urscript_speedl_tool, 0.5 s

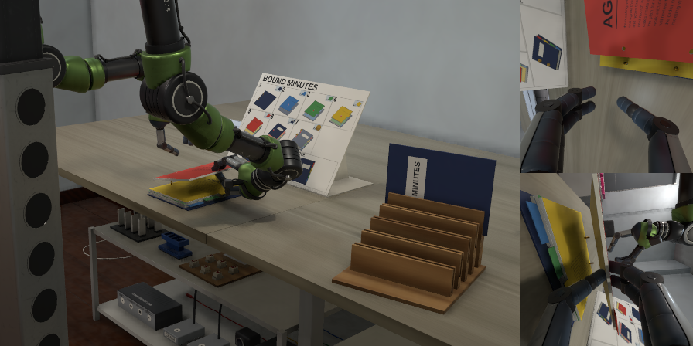R -90 485 1680, -70 2 72, -1 -100 2, 0, tips 0 -7 144, 12 8 145, -12 9 146. L -204 461 1847, 36 86 35, -62 50 -60, 29, tips 0 24 145, 12 -23 147, -12 -23 147. Base. Camera 565, 1 28 96, 100 -2 0

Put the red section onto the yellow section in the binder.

speedl(in_tool([-0.003, -0.016, 0.033, 0.02, -0.02, 0.00]), a=5) # right
rq_move(255) # right
set_thumb([0.000, -0.002, 0.002]) # right
set_index([0.000, 0.000, 0.000]) # right
set_middle([0.000, -0.002, -0.001]) # right
speedl(in_tool([0.000, 0.000, 0.000, 0.00, 0.00, 0.00]), a=5) # left
rq_move(195) # left
set_thumb([0.000, 0.000, 0.000]) # left
set_index([0.000, 0.000, 0.000]) # left
set_middle([0.000, 0.000, 0.000]) # left
set_base([0.000, 0.000, 0.000])
